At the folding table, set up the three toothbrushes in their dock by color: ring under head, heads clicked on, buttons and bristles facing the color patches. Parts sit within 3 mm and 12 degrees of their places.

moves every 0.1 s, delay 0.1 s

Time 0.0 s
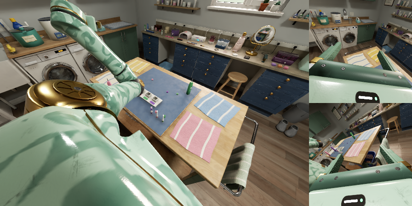C549 R597597208507515599594532488110e527587125 L419527393468522592595513530110e475576342

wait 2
L499499500500499502500
L497499501499498505500
L495498501498497508500
L493497502498496511500e490508497
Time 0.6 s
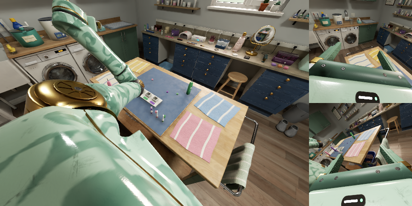C549 R597597208507515599594532488110e527587125 L418527393465521591593518531110e475577342

L492495502498496515500e487511495
L491493503498495518500e486513494
L491490504497494522500e485513492
L494487505497493525500e482515491
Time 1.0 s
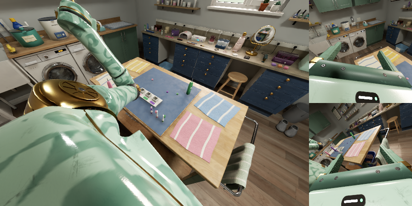C549 R597597208507515599594532488110e527587125 L415524394455515588584539537110e470581340

L497484506498493528500e479516489
L501481508499494531500
L507478510500495534500
L515478511500496537500
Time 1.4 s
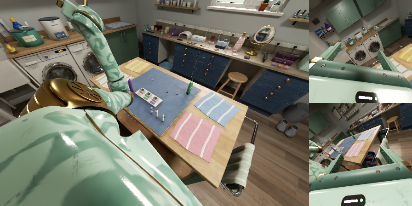C549 R597597208507515599594532488110e527587125 L414517397444496582556571542110e462587336

L525479513500498539500
L536481515501500542500
L548486517502503544500
L559496517503507545500
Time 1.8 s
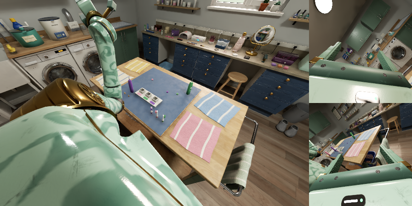C549 R597597208507515599594532488110e527587125 L424509402450469581514589543110e450593329

L569508516503510546500
L578523513503513547500e458501477
L584540509502517547500e459498477
L586558502501522546500e459493478
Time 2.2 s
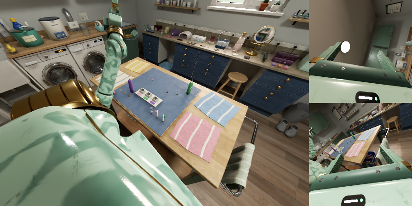C549 R597597208507515599594532488110e527587125 L452511409490444582461578549110e433595321

L584573494499526543500e461489481
L579581485498531538500
L570578475496534530500
L560565466493537522500
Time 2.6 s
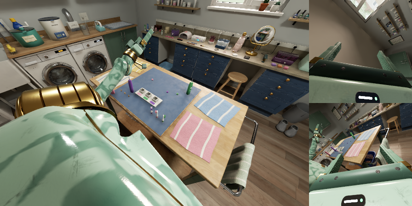C549 R597597208507515599594532488110e527587125 L491543406557459571444544570110e419592313

L549546457491539517500e483479509
L539531450488539515500e487480511
L528524448485536517500e490480512
L518523449483532520500e491479513
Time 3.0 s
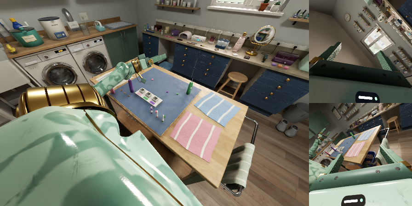C549 R597597208507515599594532488110e527587125 L510562387593485533477545586110e412585315

L508528453482528524500e492479513
L498533458481522528500e494480513
L489535464481517531500e495480512
L482536471483512533500e496481512
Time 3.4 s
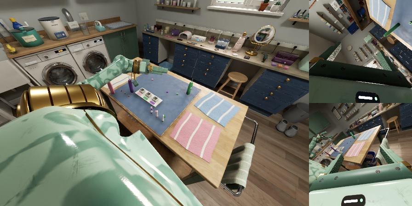C549 R597597208507515599594532488110e527587125 L513573370598519500489559580110e409577320

L475535479486507534500e497481512
L469533486488502535500e498482511
L465528492491499535500e498482510
L462524498494496534500e499483510
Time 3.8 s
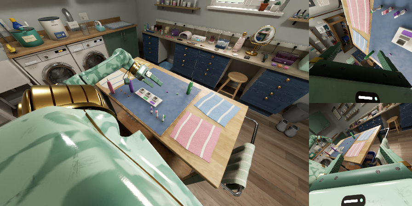C549 R597597208507515599594532488110e527587125 L501590360574565481462563567110e407570324

L461519503497493532500e500484509
L462514507499491530500e500484509
L464509509501491528500e501486509
L466505511503490525500e501489507
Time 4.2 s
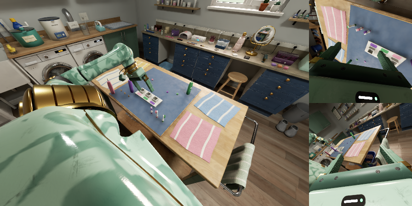C549 R597597208507515599594532488110e527587125 L485598362540590483431542559110e407564327

L469501513505490521500e501489506
L473498512505491518500e501489506
L477497511505492516500e501491505
L481497510505494513500e501492504
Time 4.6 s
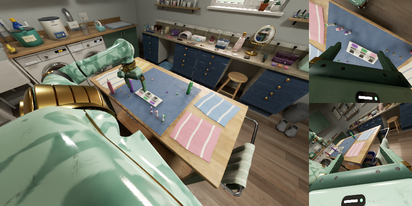C549 R597597208507515599594532488110e527587125 L473599366517598492416519552110e407560329

L486497509505495510500e501494503
L490497506504496507500e500496502
L493497504502498504500e501497502
L497498502501499502500e500499501
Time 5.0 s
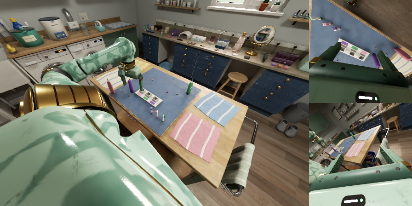C549 R597597208507515599594532488110e527587125 L467598370501600500411501545110e407557330

hold
L500500500
hold
hold
R502497502501500499500
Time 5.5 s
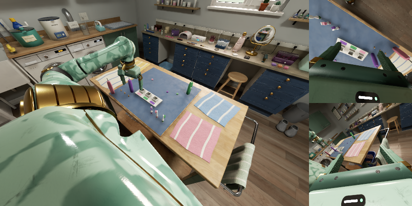C549 R597597208507515599594532488110e527587125 L466598370500600500411500545110e407557331

R508487507504500496500
R516476513507500492500
R517473514507500491500e517516514
R511481510505500494500
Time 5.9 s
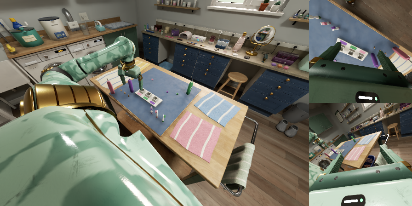C549 R601590211508508599596526490110e530590127 L466598370500600500411500545110e407557331

R504492504
hold
R500500499
hold
